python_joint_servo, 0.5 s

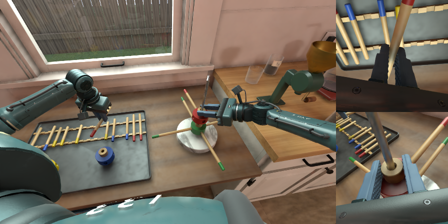R joints 77 18 -109 60 2 37 -108, 571 60 175, 10 93 -34, 99 -11 0, 30. L joints 14 64 -17 100 61 -86 26, 425 448 124, 14 4 -99, -18 98 1, 11. Torso joints 480. Base. Head 21 45. Camera 105 29 610, 66 25 -71, 36 -93 0
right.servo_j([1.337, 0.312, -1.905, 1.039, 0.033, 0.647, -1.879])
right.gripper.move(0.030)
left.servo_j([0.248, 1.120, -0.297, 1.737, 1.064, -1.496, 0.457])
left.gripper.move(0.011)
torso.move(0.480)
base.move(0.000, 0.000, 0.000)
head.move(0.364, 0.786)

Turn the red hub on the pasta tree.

right.gripper.move(0.020)
left.servo_j([0.583, 0.916, -0.505, 1.881, 1.057, -1.753, 0.225])
left.gripper.move(0.000)
base.move(0.000, 0.000, -0.001)
head.move(0.361, 0.785)
